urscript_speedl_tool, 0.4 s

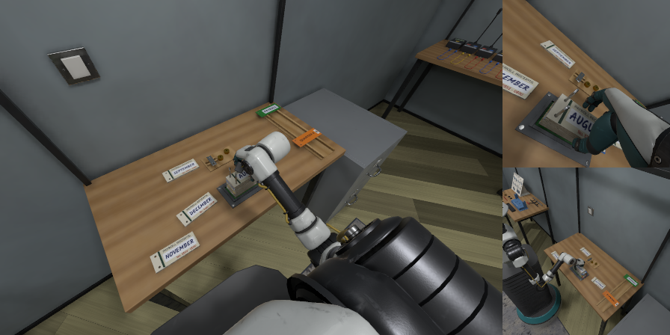R -5 575 462, 1 100 1, -63 0 78, 62, tips 15 7 124, 24 84 126, 7 84 125, -10 43 56, -22 41 51. Base. Head -34 49. Camera 661, 2 77 64, 100 -3 0

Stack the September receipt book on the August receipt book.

speedl(in_tool([0.001, 0.004, -0.040, 0.00, 0.00, 0.00]), a=5)
rq_move(83)
set_thumb([-0.001, 0.002, 0.000])
set_index([0.000, 0.000, 0.000])
set_middle([0.000, 0.000, 0.000])
set_ring([0.000, -0.002, 0.010])
set_little([-0.002, 0.001, 0.008])
set_base([0.000, 0.000, 0.000])
set_head([0.00, 0.00])
